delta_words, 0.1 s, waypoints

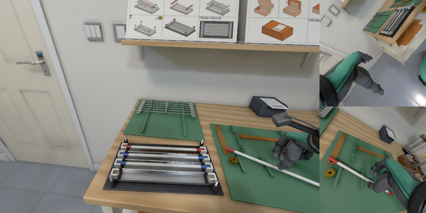R 376 331 274, -4 100 2, 50 0 87, 24, tips 15 27 124, 24 66 125, 6 66 125, -10 40 66, -21 39 59. L -403 191 49, -1 100 0, -42 -1 -91, 96, tips 15 12 123, 21 -106 124, 4 -106 125, -13 -107 122, -28 -104 102. Base. Head -6 14. Camera 1202, 1 49 87, 100 -3 0

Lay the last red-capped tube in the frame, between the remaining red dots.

R down 20 tipaway 0 open 1t500500500i500500500m500499500r500500499l500500500 L left 1 tipaway 0 B499500500 E501499
